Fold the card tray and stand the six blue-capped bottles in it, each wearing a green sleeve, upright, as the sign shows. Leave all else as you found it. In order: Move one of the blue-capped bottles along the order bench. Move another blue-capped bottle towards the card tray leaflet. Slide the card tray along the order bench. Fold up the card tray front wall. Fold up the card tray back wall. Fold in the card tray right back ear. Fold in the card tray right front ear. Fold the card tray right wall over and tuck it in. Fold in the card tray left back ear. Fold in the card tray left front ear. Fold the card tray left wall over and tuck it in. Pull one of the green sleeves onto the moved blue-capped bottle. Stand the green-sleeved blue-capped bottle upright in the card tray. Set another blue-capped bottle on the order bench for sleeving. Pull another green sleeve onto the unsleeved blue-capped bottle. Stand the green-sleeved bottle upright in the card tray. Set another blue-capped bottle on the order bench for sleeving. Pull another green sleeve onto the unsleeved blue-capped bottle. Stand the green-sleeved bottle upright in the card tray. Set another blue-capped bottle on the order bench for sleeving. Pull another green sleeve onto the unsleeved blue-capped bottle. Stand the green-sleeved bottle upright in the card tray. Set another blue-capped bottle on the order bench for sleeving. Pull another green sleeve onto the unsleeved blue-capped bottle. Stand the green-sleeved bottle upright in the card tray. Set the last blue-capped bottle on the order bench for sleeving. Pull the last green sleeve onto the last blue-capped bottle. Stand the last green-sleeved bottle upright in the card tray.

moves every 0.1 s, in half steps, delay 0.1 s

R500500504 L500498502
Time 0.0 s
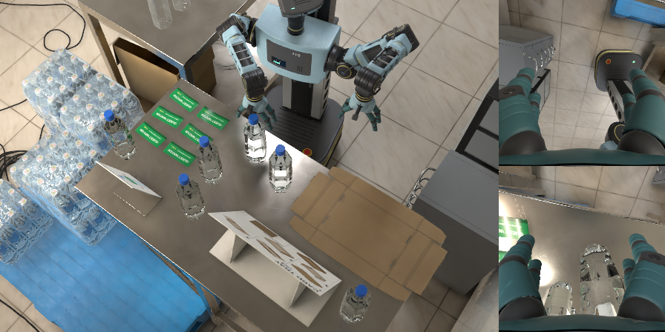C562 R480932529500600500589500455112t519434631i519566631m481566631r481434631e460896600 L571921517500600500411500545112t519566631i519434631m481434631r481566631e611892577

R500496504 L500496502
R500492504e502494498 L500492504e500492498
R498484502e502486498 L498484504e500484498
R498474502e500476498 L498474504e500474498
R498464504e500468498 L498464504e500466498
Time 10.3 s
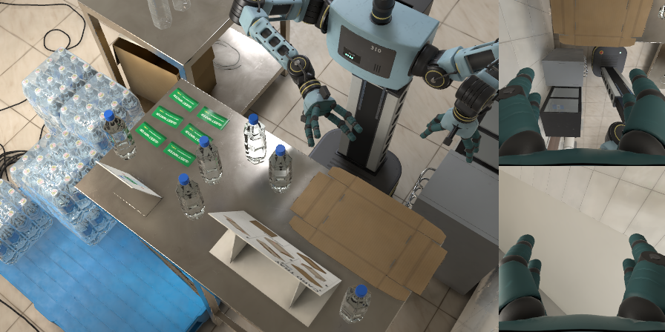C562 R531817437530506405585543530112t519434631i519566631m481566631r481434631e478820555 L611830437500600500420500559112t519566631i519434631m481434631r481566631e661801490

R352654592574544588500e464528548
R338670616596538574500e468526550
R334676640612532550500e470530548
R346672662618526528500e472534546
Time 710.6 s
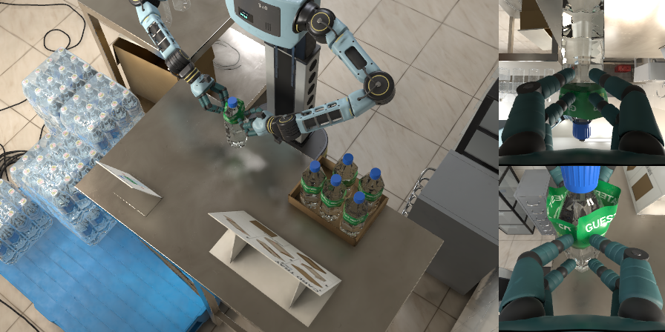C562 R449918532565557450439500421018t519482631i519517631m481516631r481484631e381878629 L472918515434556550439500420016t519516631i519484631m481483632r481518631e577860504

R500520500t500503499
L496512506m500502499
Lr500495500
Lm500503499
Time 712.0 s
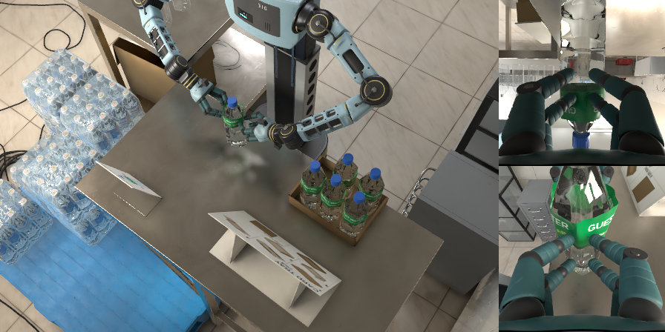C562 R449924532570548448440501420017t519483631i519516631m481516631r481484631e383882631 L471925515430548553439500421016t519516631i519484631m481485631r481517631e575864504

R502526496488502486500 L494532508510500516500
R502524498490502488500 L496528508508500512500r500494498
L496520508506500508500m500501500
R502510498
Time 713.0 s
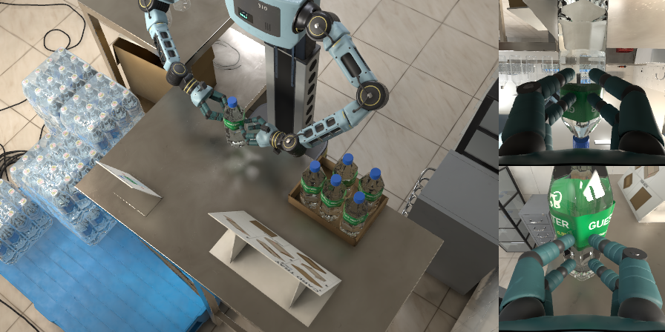C562 R450929532574537444440501420016t519484631i519516631m481516631r481484631e387889634 L471930515426537556440500420016t519516631i519484631m481484631r481515631e573870504

R502510498498502498500 L496508508502502502500
Ri500499500
R500506500i500499500 L498506506m500500501r500497500
R490502508i500501500 L506500500498500498500
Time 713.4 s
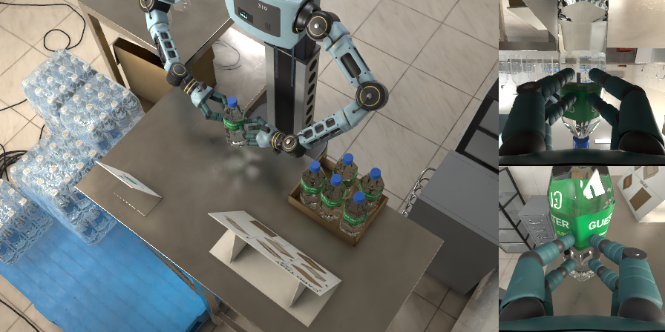C562 R450930532574536444439500420015t519484631i519515631m481516631r481484631e388890634 L471931515426536557439500420016t519516631i519484631m481484631r481515631e573870504

R478498518i500501500 L516494492496500496500r500497500
R466492526494500492500 L522478486490500488500
R464486532486500484500t500499500 L524462484484500482500m500500499r500501500
R472486526486500482500t500497500 L516464490484500482500r500503500
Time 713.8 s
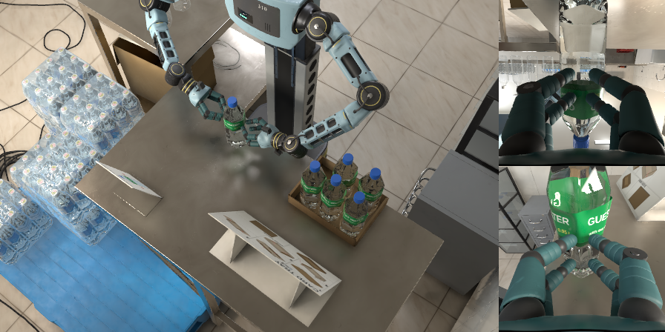C562 R447930534574535443439501421013t519487631i519516631m481516631r481484631e388889637 L472930514426538556439500420016t519516631i519484631m481484632r481513631e574869505

L510474496
hold
hold
hold
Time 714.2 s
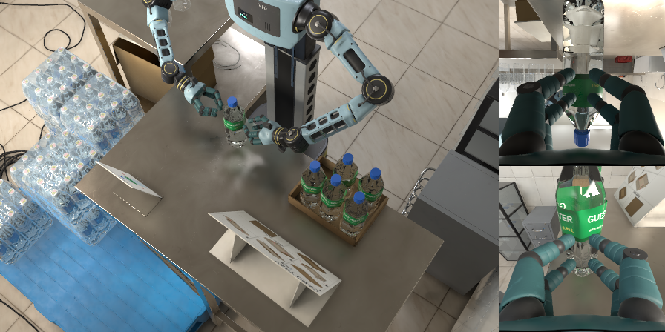C562 R444928537577526441439501421016t519484631i519516631m481516631r481484631e390891641 L475926513430547553440500420016t519516631i519484631m481484631r481515631e577864505

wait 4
R502500502 L500500502
hold
hold
R478476522506500508500t500488500i500512500m500512500r500488500 L500460502496500494500t500512500i500488499m500488500r500512500
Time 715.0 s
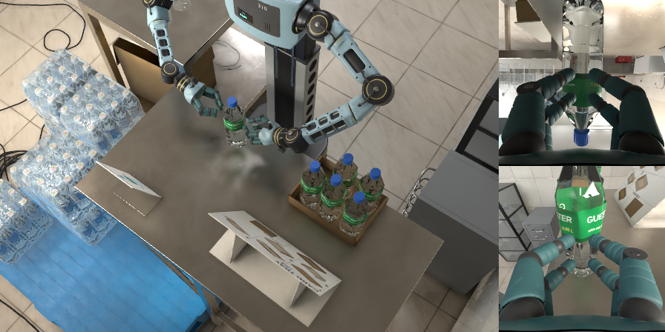C562 R444928536577526441439501421016t519484631i519516631m481516631r481484631e390891641 L475926513430547553440500420016t519516631i519484631m481484631r481516631e577864505

R454452540512500516500t500480500i500520500m500520500r500480500 L502420502492500490500t500514500i500486499m500486500r500514500
R432430556516500522500 L502386502488500486500i500488500
R426424562518500526500t500498500i500503499m500503499r500497499 L502372504488502484500
R430428560522500528500t500493500i500509499m500509499r500491499 L502368504488502482500
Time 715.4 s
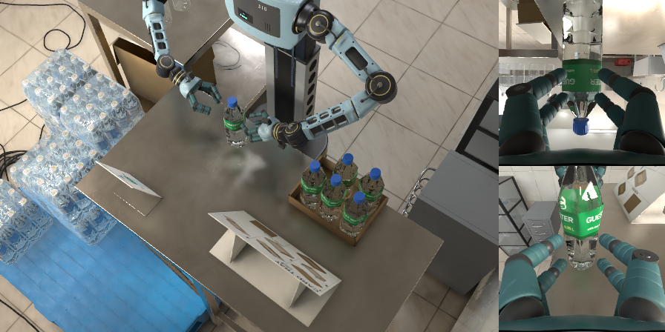C562 R438923541575533443439501421048t519467631i519531632m481531632r481469631e386884645 L475917512432552552440500420040t519528631i519473631m481473631r481527631e580860506

R434434554526498532500t500485500i500515500m500515500r500485500 L500370502486502480500
R438442550530498536500t500485500 L498388504478502472500
R438444548530498538500 L490406510468502460500
R438446550530500538500 L476418522456502446500e418480442
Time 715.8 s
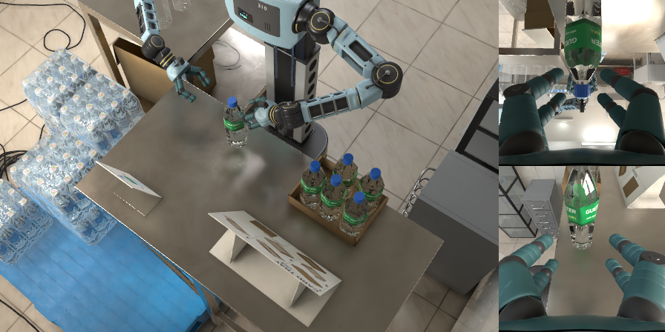C562 R428913549568552448439500421073t519455631i519544631m481544631r481457631e381869652 L475898513438563548439500421043t519530631i519470631m481470631r481530631e582854507

R438446550530500538500r500498500 L458424532446500434500e364472418
R438446550530500538500e498464510 L442432542440498426500e306454410
R440448548530500538500e496462506 L430446550436498424500e266436424
R456462534522500528500 L430464552438498430500
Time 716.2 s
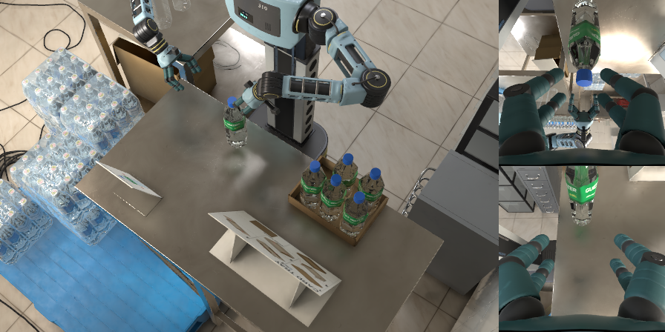C562 R417904558553574459439500421079t519452631i519548631m481548631r481452631e381859657 L469885517467591527438501421043t519530631i519470631m481470631r481530631e557848493

R474476522 L440482548444498438500
L460494536460500458500
hold
hold
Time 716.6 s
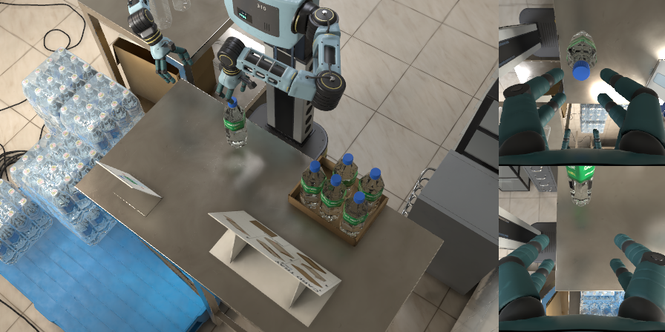C562 R412901561546581465439500421079t519452631i519548631m481548631r481452631e380857657 L461882523496600503439500421043t519530631i519470631m481470631r481530631e533840491

hold
L504500500500500500500
hold
hold
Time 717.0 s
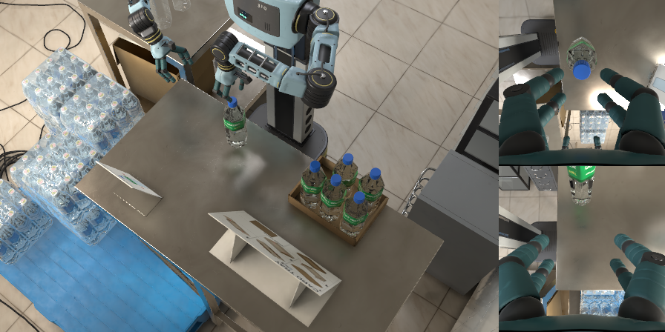C562 R412900561546582465439500421079t519452631i519548631m481548631r481452631e380856657 L460882524500600499439499421043t519530631i519470631m481470631r481530631e528839492

hold
hold
R504500500
hold
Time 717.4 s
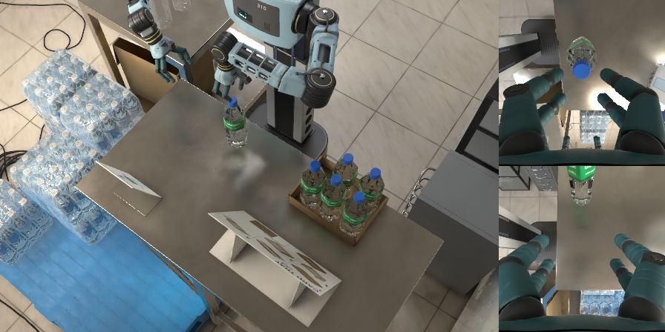C562 R412900561546582465439500421079t519452631i519548631m481548631r481452631e380856657 L460883524500600499439500421043t519530631i519470631m481470631r481530631e528839492

hold
hold
hold
L502534502t500497500i500505499m500504500r500496500
L502564504t500486497i500521494m500521495r500479495
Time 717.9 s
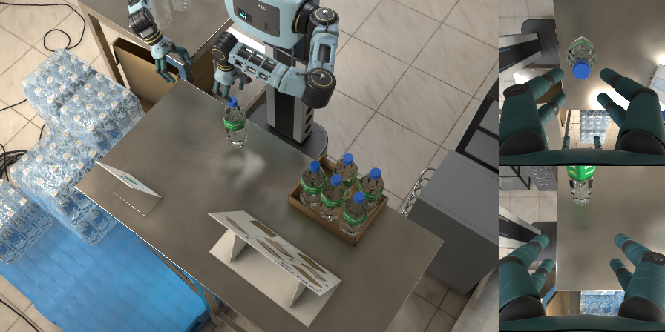C562 R412901561546582465439500421079t519452631i519548631m481548631r481452631e380857657 L460883524500600499439499421042t519529631i519471631m481471631r481529631e528839492

L502578504t500496499i500506499m500506499r500494499
L502572502t500485496i500522493m500521493r500479493
L502560502t500504501i500493502m500493502r500507502
L502552502t500505502
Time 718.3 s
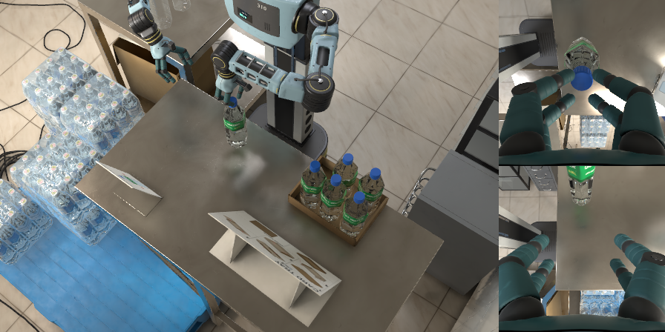C562 R412901561546582465439500421079t519452631i519548631m481548631r481452631e380857657 L459895524500600499439500421013t519517629i519488627m481487627r481513627e528845491

L504536502
L504520500
Li500497501
Lt500495500i500504500m500504500r500496500
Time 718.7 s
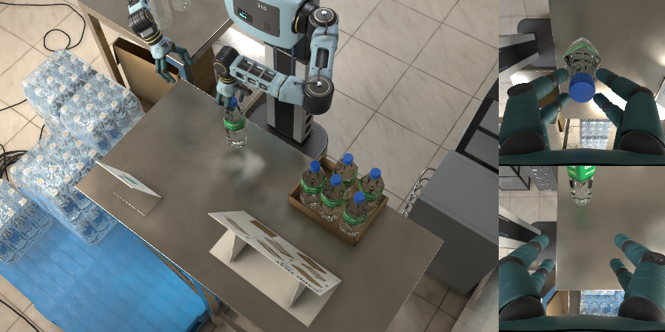C562 R412901561546582465439500421079t519452631i519548631m481548631r481452631e380857657 L460899524500600499439500421033t519525631i519476630m481476631r481524631e528847491

Li500504500
Lt500495500i500504500
Lt500495500i500504500m500504500r500496500
Lt500495500i500504500m500504500r500496500
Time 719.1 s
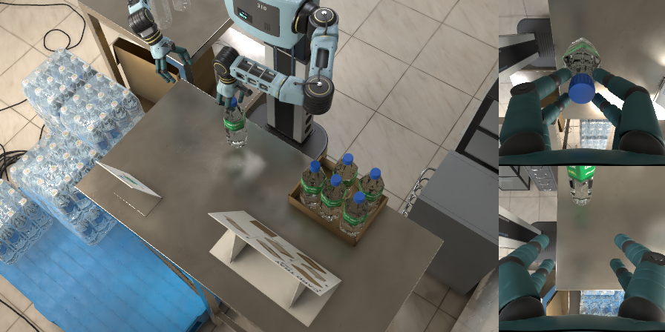C562 R412901561546582465439500421079t519452631i519548631m481548631r481452631e380857657 L460899524500600499439500421024t519520631i519480631m481480631r481520631e529847491

Lt500495500i500504500m500504500
Lt500495500i500504500m500504500r500496500
Lt500495500i500504500m500504500r500496500
Lt500497500i500504500m500504500
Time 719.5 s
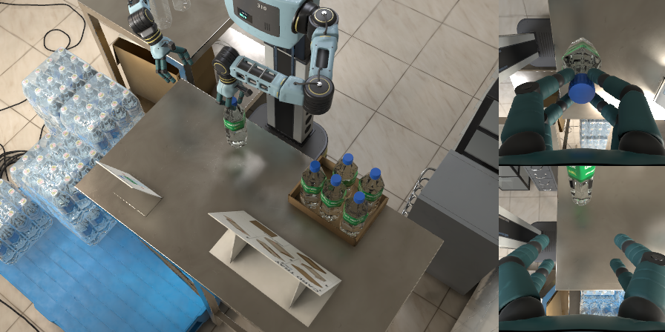C562 R412901561546582465439500421079t519452631i519548631m481548631r481452631e380857657 L460899524500600499439499421012t519513631i519485631m481485631r481515631e529847491

Lt500501500i500504501m500504501r500496501
Li500499500m500504500r500496500
Lm500499500r500496500
R502498500 Lt500493498i500509497m500508497r500492497
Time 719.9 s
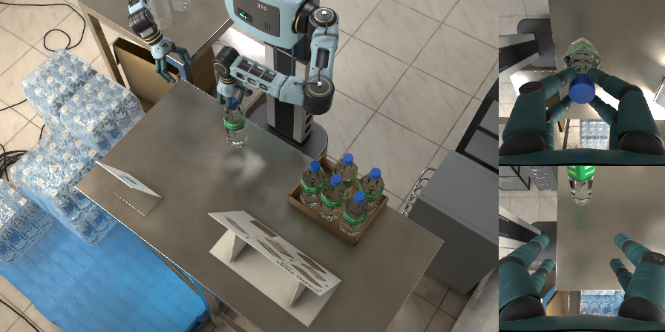C562 R412901561546582465439500421079t519452631i519548631m481548631r481452631e380857657 L460899524500600499439499421012t519514631i519486631m481488631r481513631e529847491

Lt500481491i500527486m500525486r500476487
Lt500476487i500535479m500534479r500469480
Lm500530481
Lt499480488i500532478m500529479r500470479
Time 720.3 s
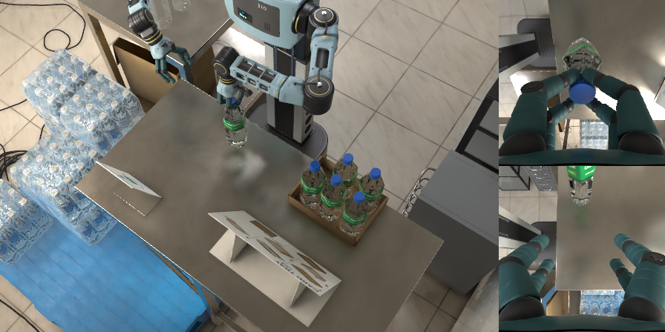C562 R412900561546582465439500421079t519452631i519548631m481548631r481452631e380857657 L460900524500600499439500421001t520508629i519491630m481494629r481507629e529847491

Lt498479488i500534476m500530478r500469477
Lt498479487i500534475m500531477r500468476
Li500535474m500531476r500467475
Li500536473m500532475
Lt498479486m500532474r500466473
Lt498478486i500537472m500533474
Li500537471m500533473r500465472
Lt497480486i500538468m500534470r500463469
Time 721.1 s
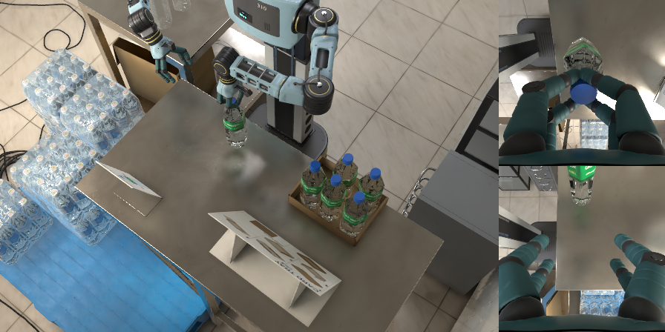C562 R412900561546582465439500421079t519452631i519548631m481548631r481452631e380857657 L460900524500600500439500421000t521503627i519492629m481496628r481507629e529847491

hold
hold
L504496500
L504494500
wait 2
L504476500
L504458502
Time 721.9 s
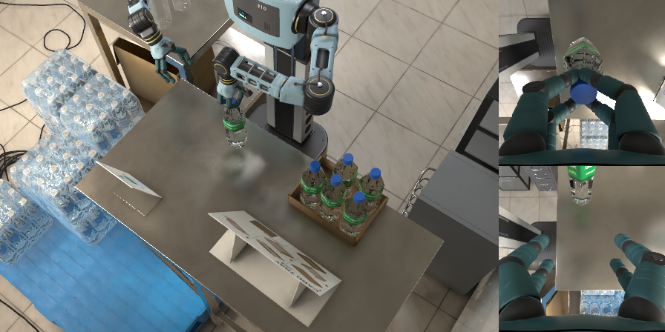C562 R412900561546582465439500421079t519452631i519548631m481548631r481452631e380857657 L460900524500600500439500421000t521503627i519492629m481496628r481507629e529847491

L504442502
L504434502
L508422500500504500500
L516418494500508500500
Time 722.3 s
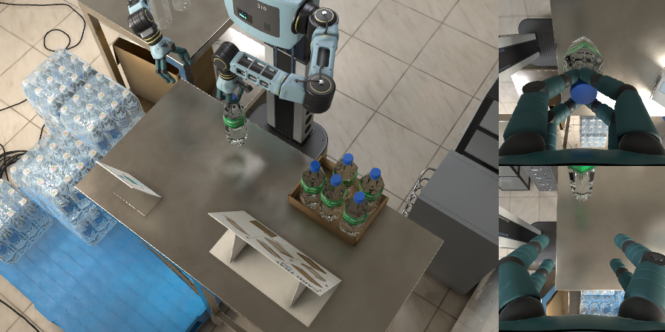C562 R412900561546582465439500421079t519452631i519548631m481548631r481452631e380857657 L460892524500600500439500421000t521503627i519492629m481496628r481507629e529844491

L534418482500512500500
L556424470500514498500
L580434456500516498500
L600448444500516498500
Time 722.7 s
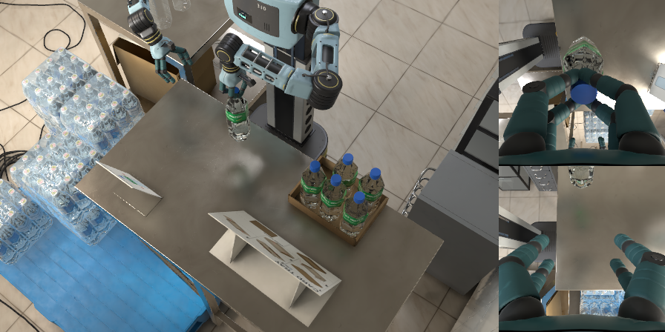C562 R412901561546582465439500421079t519452631i519548631m481548631r481452631e380857657 L465881521500600500434500425000t521503627i519492629m481496628r481507629e533840491

L614462436500518500500
L624472430500520500500
L630482426500522498500
L636490424500522498500
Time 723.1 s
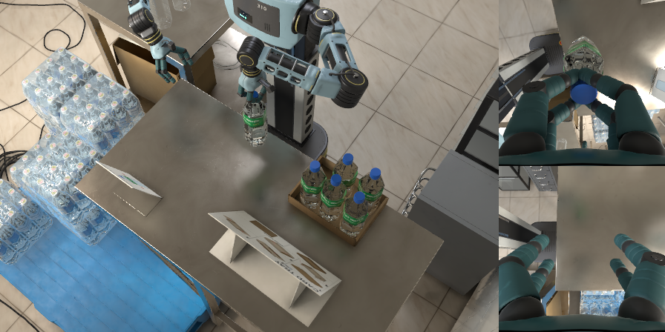C562 R412900561546582465439500421079t519452631i519548631m481548631r481452631e380857657 L484875509499600500426499432000t521503627i519492629m481496628r481507629e556841494

L638496424500522498500
L638500424500522498500
L636502424500522498500
L632506426498522498500
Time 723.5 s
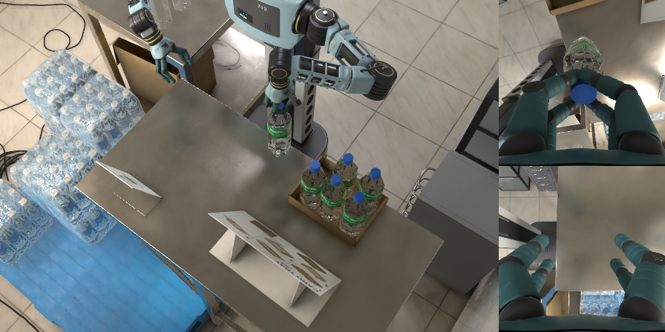C562 R412900561546582465439500421079t519452631i519548631m481548631r481452631e380857657 L503875499499600500420499440000t521503627i519492629m481496628r481507629e573844501

L628508430498522498500
L622508432498520498500
L614508438498520498500
L604508442500518498500e548510556
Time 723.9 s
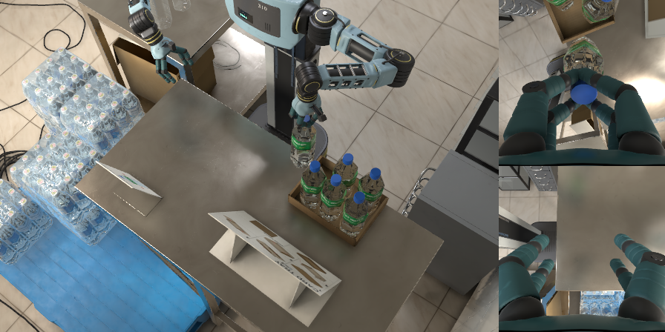C562 R412900561546582465439500421079t519452631i519548631m481548631r481452631e380857656 L522877487499600500413499450000t521503626i519492629m481496628r481507629e588846513

L592510450500516498500e538510546
L578512458500512498500e528510536
L554506472498508498500e518508522
hold
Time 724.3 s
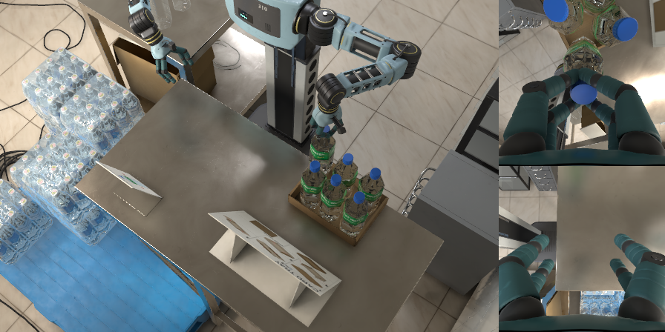C562 R412900560546582465439500421079t519452631i519548631m481548631r481452631e380857656 L536880479500600501410500457000t521503626i519492629m481496628r481507629e595847522

hold
hold
L500494504
hold
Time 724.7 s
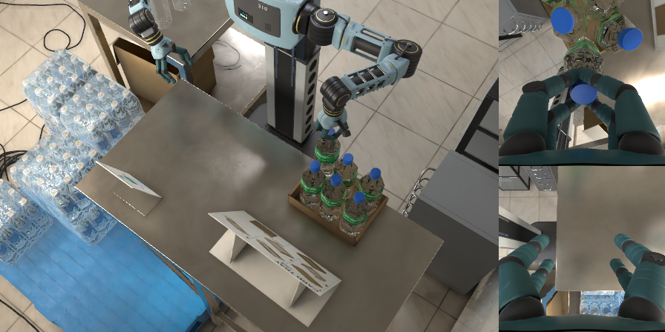C562 R412900560546582465439500421079t519452631i519548631m481548631r481452631e380857656 L539881478501600500409500458000t521503626i519492629m481496628r481507629e596848523

hold
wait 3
L496492506
L494492508
hold
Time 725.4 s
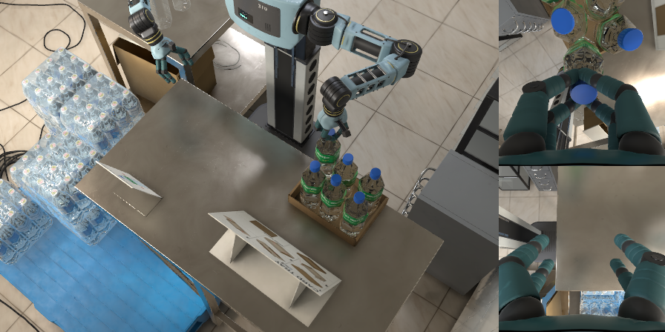C562 R412900560546582465439500421079t519452631i519548631m481548631r481452631e380857656 L539881478501600500409501458000t521503626i519492629m481496628r481507629e596848523

hold
hold
hold
L502506506500500502500
L502518506
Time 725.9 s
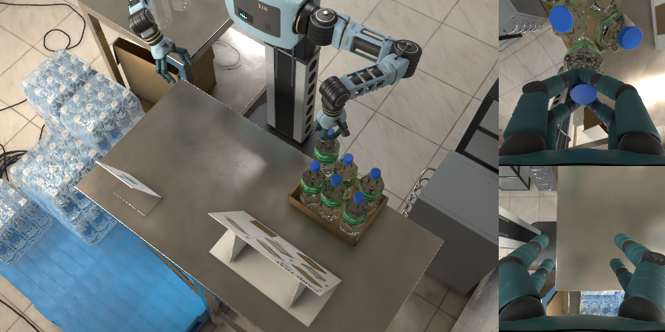C562 R412900560546582465439500421079t519452631i519548631m481548631r481452631e380857656 L538881478501600500409501458000t521503626i519492629m481496628r481507629e596848523

L504528506
L502530504
L502530504
L500532504
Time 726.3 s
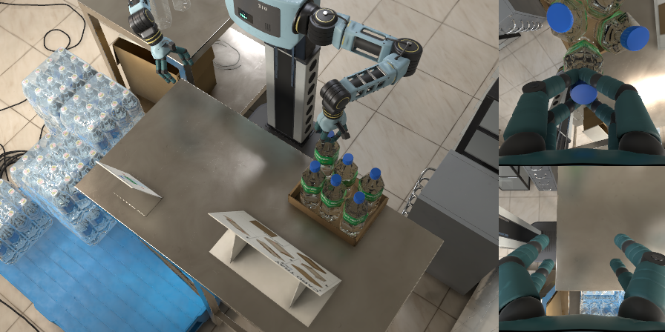C562 R412900561546582465439500421079t519452631i519548631m481548631r481452631e380857656 L539885478500600500409500458000t521503626i519492629m481496628r481507629e597848525

L500532506
L500530506
L500530506
L500526506
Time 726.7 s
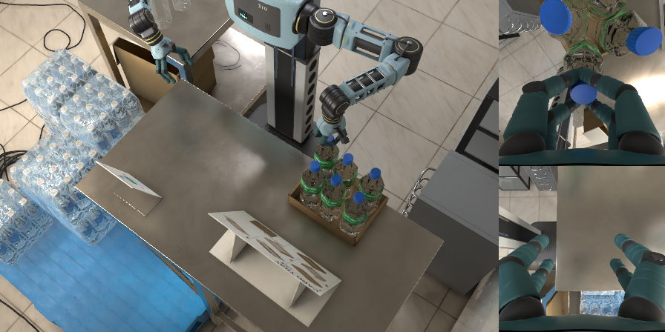C562 R412900560546582465439500421079t519452631i519548631m481548631r481452631e380857656 L539892478500600500409500459000t521503626i519492629m481496628r481507629e598848526

L498524504500500502500
L500522504
L498518504
L500512504
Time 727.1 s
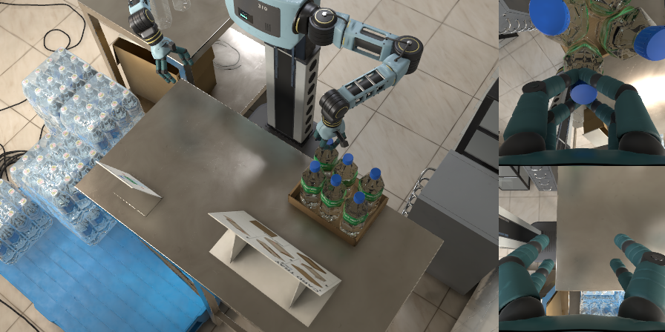C562 R412900560546582465439500421079t519452631i519548631m481548631r481452631e380857656 L539897478500600500409500459000t521503626i519492629m481496628r481507629e598848527

L500508504
L500506504
hold
hold
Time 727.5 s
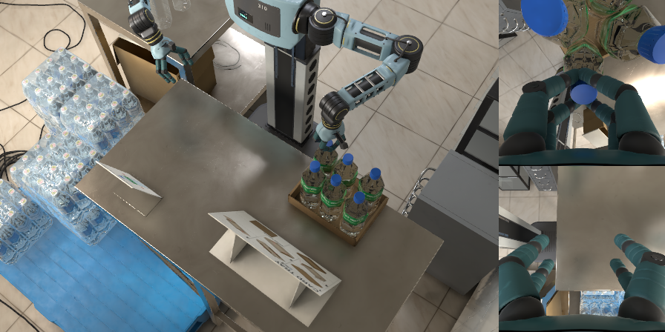C562 R412900561546582465439500421079t519452631i519548631m481548631r481452631e380857656 L539899478499600500409499459000t521503626i519492629m481496628r481507629e598848527

L502504502
hold
hold
L502504504
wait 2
L502508502t498481487i500537469m500533471
Lt498488493i500528481m500524483r500473481
Lt498505501i500505496m500501497r500495496
L502506504t498518505i500487502m500483503r500513502
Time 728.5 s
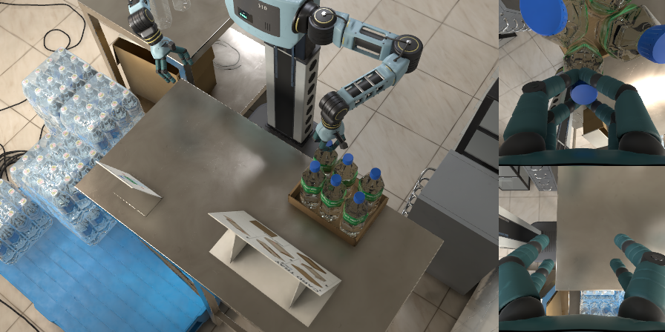C562 R412900561546582465439500421079t519452631i519548631m481548631r481452631e380857656 L538899478499600500409499459000t521503626i519492629m481496628r481507629e598848527

Lt498521504i500484502m500480503r500516502
Lt498522505i500482503m500478504r500517503
Lt497520504i500491502m500490502r500514502
Lt497516503i500497500m500497500r500511501
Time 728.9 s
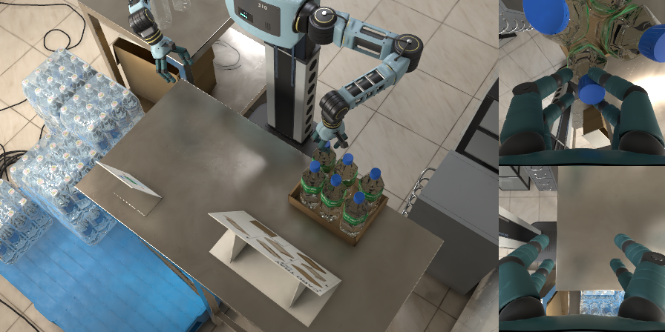C562 R412900561546582465439500421079t519452631i519548631m481548631r481452631e380857656 L539899479499600500409499458022t521517629i519479631m481479631r481520630e598848527

Lt496512502i500501500m500501500
Lt496505501i500503499m500503499r500503501
Lt498491498i500512497m500512497r500489498
Lt499478494i500524491m500524491r500476492
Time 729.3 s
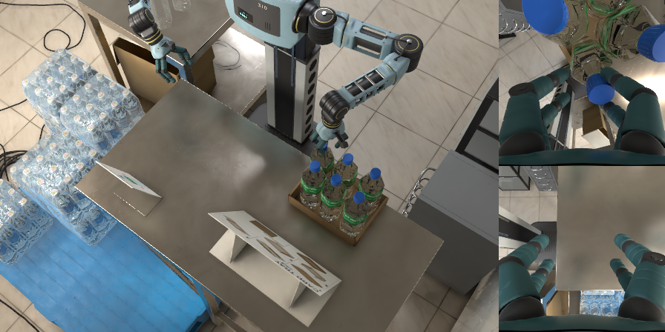C562 R412900561546582465439500421079t519452631i519548631m481548631r481452631e380857656 L539899478499600500409499458039t520532632i519477631m481476631r481526630e598848527

Lt500471489i500535482m500534482r500463482
Lt500502501i500490502m500491502r500506502
Lt500509503i500484504m500480506r500515505
Lt500511504i500482505m500477507r500518506
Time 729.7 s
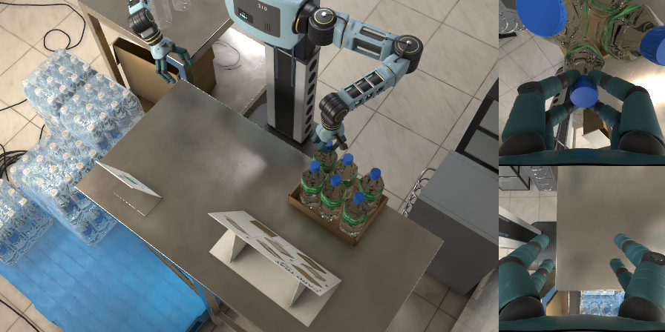C562 R412900561546582465439500421079t519452631i519548631m481548631r481452631e380857656 L539900478499600500409499459009t519515628i519490627m481494625r481510627e598848527

Lt500507502i500490502m500488503r500511503
Lt500507501i500493501m500493501r500507501
Lt500503500i500497500
Lr500501499
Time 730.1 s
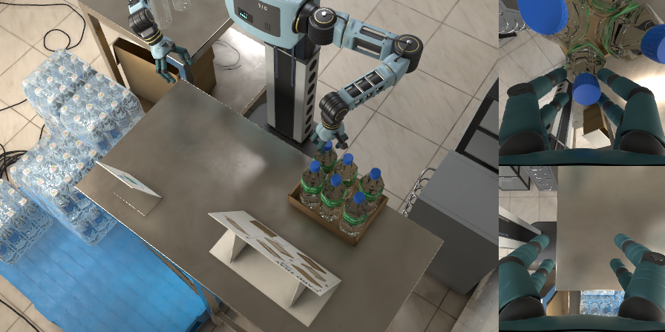C562 R412900561546582465439500421079t519452631i519548631m481548631r481452631e380857656 L539900478499600500409500459039t519528632i519473632m481473631r481527632e598848527

Lt500499499r500500499
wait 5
L502500500
hold
hold
hold
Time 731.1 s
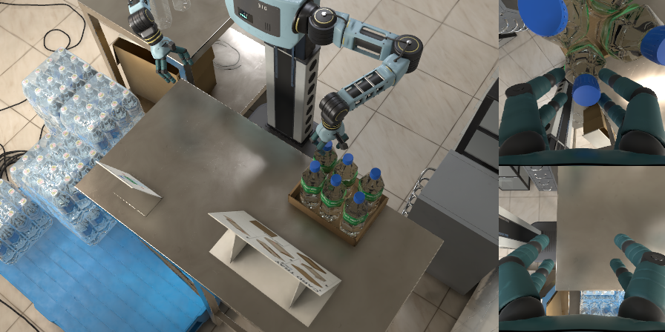C562 R412900561546582465439500421079t519452631i519548631m481548631r481452631e380857656 L539900478499600500409499459040t519528631i519472632m481472631r481528631e598848527

hold
L502476502
L502450502
L502430502
L500422504t500506500i500494499m500494499r500506500
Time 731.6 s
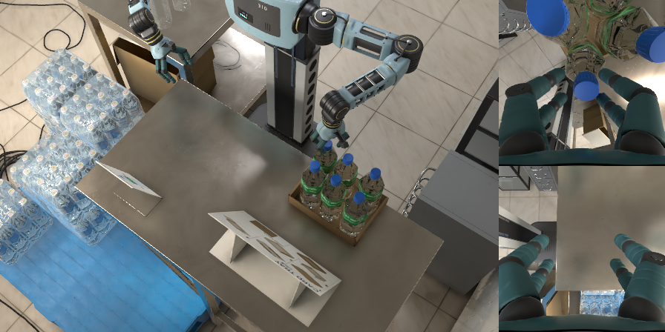C562 R412900561546582465439500421079t519452631i519548631m481548631r481452631e380857656 L539895478499600500409499459040t519528631i519472632m481472631r481528631e598848527

L494424508500498498500t500518500i500483499m500482499r500518500
L486426518500494498500t500519500i500481500m500481500r500519500
L472430534500490498500i500486500
L458430550500486500500
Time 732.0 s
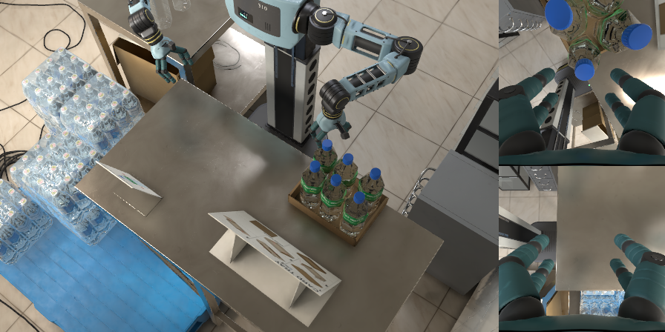C562 R412900561546582465439500421079t519452631i519548631m481548631r481452631e380857656 L538885479500600500410500457072t519545631i519457631m481456631r481543631e597848525

L442434566500484500500
L430440580502482498500
L422446590502480498500
L416452596502480498500
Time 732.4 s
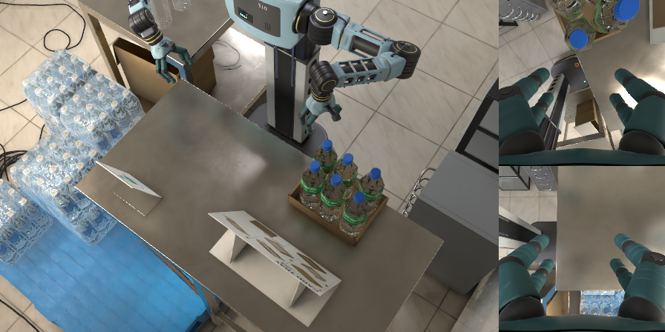C562 R412900561546582465439500421079t519452631i519548631m481548631r481452631e380857656 L529874489500600499414500449079t519548631i519453631m481452631r481547631e594847521

L416458598502480500500
L416462598500480500500
L420468594500480500500e426474436
L424472588502482500500
